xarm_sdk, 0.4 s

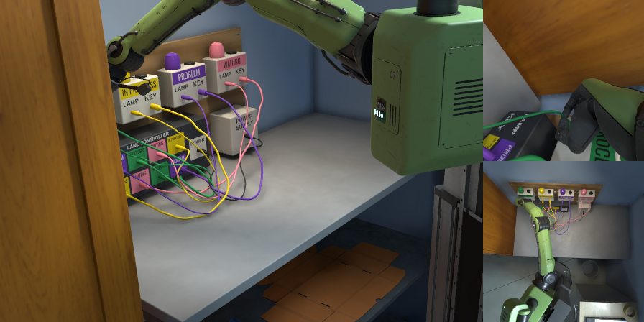R 614 -535 1041, 22 -49 -84, 84 53 -9, 0, tips 19 37 105, 19 52 107, 6 45 63, -10 43 56. Base. Camera 583 818 1455, -23 -90 -36, -96 27 -6
arm.set_servo_cartesian([613.7, -534.9, 1041.4, -173.8, 32.2, 125.7])
arm.set_gripper_position(0)
arm.move_thumb(18.6, 37.5, 104.8)
arm.move_index(19.3, 52.0, 107.0)
arm.move_middle(6.4, 44.5, 62.9)
arm.move_ring(-10.1, 43.2, 55.9)
base.move(0.0, 0.0, 0.0)

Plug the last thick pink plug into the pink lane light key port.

arm.set_servo_cartesian([612.2, -535.9, 1043.5, -176.2, 32.8, 123.9])
arm.move_thumb(17.6, 37.6, 104.9)
arm.move_index(18.3, 56.1, 106.2)
arm.move_middle(6.4, 44.6, 68.9)
arm.move_ring(-10.1, 42.2, 60.9)
base.move(0.1, 0.0, 0.0)
